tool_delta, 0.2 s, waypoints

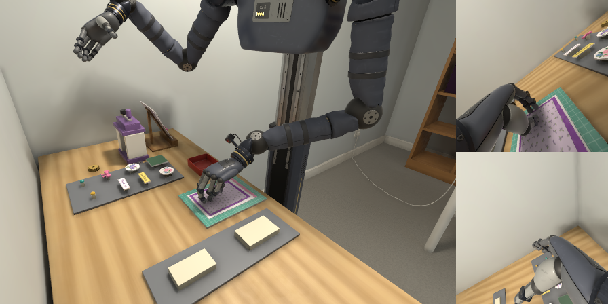R -383 49 784, 32 47 -82, -91 39 -13, 96, tips 15 -12 123, 21 106 124, 4 106 125, -13 107 122, -28 104 102. L -50 447 593, -30 93 -22, 74 38 55, 9, tips 15 -36 123, 24 -60 126, 6 -60 125, -10 -41 66, -21 -39 60. Base. Camera 477, 1 45 89, 100 -2 0

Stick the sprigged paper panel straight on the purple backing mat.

R500501501500500500500 L499502507500500500504t500504501m500500500l500500500 B500500500
